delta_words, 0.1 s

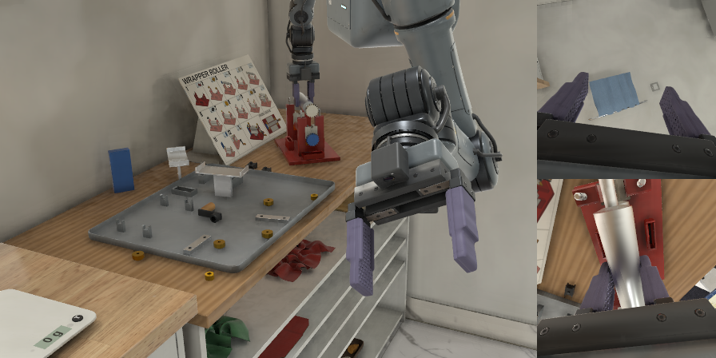R 91 487 1962, 0 100 -1, 98 0 18, 35. L 120 291 523, -11 54 -84, 81 -44 -39, 94. Base. Camera 1499, -1 35 94, 100 4 0

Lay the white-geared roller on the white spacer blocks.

R right 1 down 9 tipaway 0 close 35 L right 0 B500500500
